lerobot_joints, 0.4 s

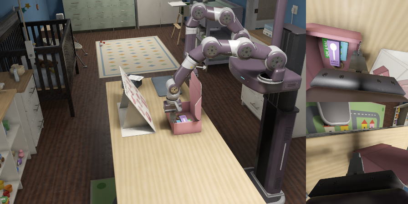R joints 17 37 30 110 68 32 -91, 356 -166 126, 1 52 -85, -12 85 51, 0. L joints -10 70 3 71 13 35 -92, 548 69 71, -1 -13 -99, 100 -3 0, 2. Torso joints 849. Base. Camera 878 1503 961, -14 -87 -47, -98 17 -4
{"right_j1.pos": 17.4, "right_j2.pos": 36.5, "right_j3.pos": 30.1, "right_j4.pos": 109.6, "right_j5.pos": 67.9, "right_j6.pos": 32.5, "right_j7.pos": -90.9, "right_grip.pos": 0, "left_j1.pos": -10.5, "left_j2.pos": 69.8, "left_j3.pos": 3.5, "left_j4.pos": 71.3, "left_j5.pos": 13.0, "left_j6.pos": 34.9, "left_j7.pos": -91.9, "left_grip.pos": 3, "t1.pos": 848.9, "forward.pos": 0.0, "left.pos": 0.0, "turn_left.pos": 0.0}

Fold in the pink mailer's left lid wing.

{"right_j1.pos": 13.7, "right_j2.pos": 43.7, "right_j3.pos": 22.2, "right_j4.pos": 101.3, "right_j5.pos": 59.7, "right_j6.pos": 35.9, "right_j7.pos": -76.0, "right_grip.pos": 0, "left_j1.pos": -10.4, "left_j2.pos": 69.8, "left_j3.pos": 3.5, "left_j4.pos": 71.4, "left_j5.pos": 13.3, "left_j6.pos": 34.8, "left_j7.pos": -92.1, "left_grip.pos": 0, "t1.pos": 848.9, "forward.pos": -0.1, "left.pos": 0.0, "turn_left.pos": 0.0}
